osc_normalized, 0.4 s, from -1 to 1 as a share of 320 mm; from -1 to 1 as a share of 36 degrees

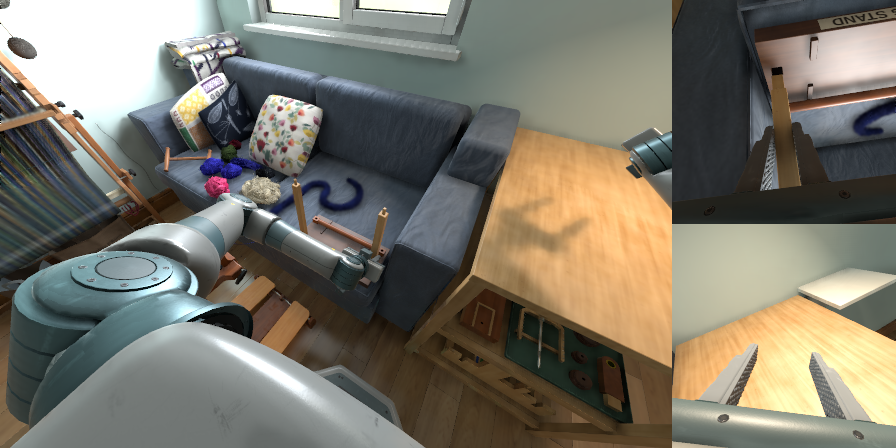R 933 -378 984, 82 -41 -39, -54 -78 -31, 70. L 568 159 616, 74 -2 -67, 3 100 0, 23. Base. Head 32 49. Camera 122 41 1300, 56 35 -75, 52 -85 0

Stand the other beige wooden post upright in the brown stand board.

[0.000, 0.000, 0.000, 0.000, 0.000, 0.000, -0.10, 0.002, 0.001, -0.008, 0.000, 0.000, 0.000, 0.79, 0.000, 0.000, 0.000, 0.000, 0.000]
